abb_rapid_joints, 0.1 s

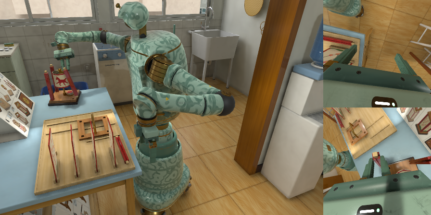R joints 103 73 -88 93 -83 95 -79, 495 -332 257, 5 61 -79, 94 -30 -17, 19. L joints 119 122 -102 134 129 -123 55, 239 486 176, 1 -1 -100, 0 100 -1, 110. Torso joints 270. Base. Camera 441 1112 717, -33 -81 -48, -93 37 2
T_ROB_R: MoveAbsJ [103.3,72.6,-87.6,92.8,-83.0,94.8,-78.9], vmax, fine, tool0;
T_ROB_R: g_MoveTo 18.9;
T_ROB_L: MoveAbsJ [119.3,121.9,-102.1,133.8,128.8,-123.1,55.3], vmax, fine, tool0;
T_ROB_L: g_MoveTo 110.0;
Set_torso [270.3];
Set_base [0.0,0.0,0.0];

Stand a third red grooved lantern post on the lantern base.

T_ROB_R: MoveAbsJ [100.8,76.8,-85.7,91.5,-78.0,91.3,-91.5], vmax, fine, tool0;
T_ROB_R: g_MoveTo 0.3;
Set_base [0.2,0.0,0.0];
